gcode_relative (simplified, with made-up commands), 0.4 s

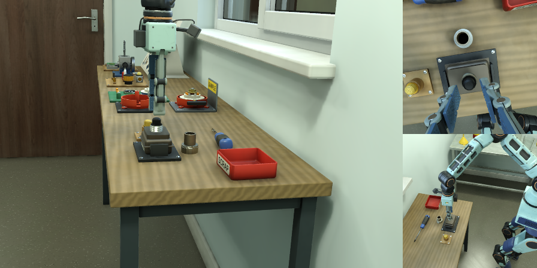R 493 246 918, 0 0 -100, 32 -95 0, 36. Base. Camera 587 -805 1139, 1 96 -26, 100 0 4

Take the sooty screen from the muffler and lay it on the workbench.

G91 G1 X-0.3 Y0.5 Z-21.2 A0.0 B-0.2 C0.0 S32.8
